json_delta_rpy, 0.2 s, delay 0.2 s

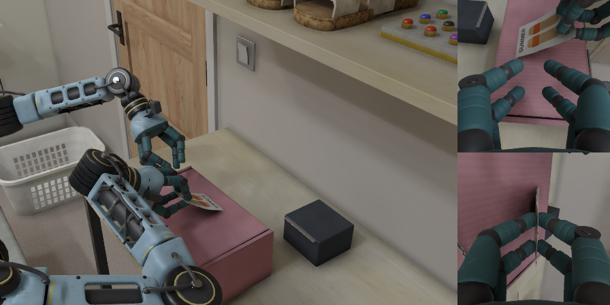R 501 -42 1087, 80 -2 -61, 61 1 80, 0, tips 18 -2 129, 19 9 130, -19 8 129, -19 -3 128. L 548 62 1098, 5 -77 -64, -100 -3 -4, 21, tips 18 19 131, 19 -19 131, -19 -19 131, -19 19 131. Base. Camera 34 -775 1741, 54 66 -53, 77 -63 0

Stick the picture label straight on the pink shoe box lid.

{"right": {"position": {"x": -1.6, "y": 0.2, "z": -11.5}, "rotation": {"roll": 0.4, "pitch": 3.6, "yaw": -0.3}, "thumb": {"thumb_x": 0.0, "thumb_y": -0.5, "thumb_z": 1.4}, "ring": {"ring_x": 0.0, "ring_y": 1.1, "ring_z": -1.0}}, "left": {"position": {"x": 16.2, "y": -33.2, "z": -9.4}, "rotation": {"roll": 0.2, "pitch": -0.1, "yaw": -0.7}}}
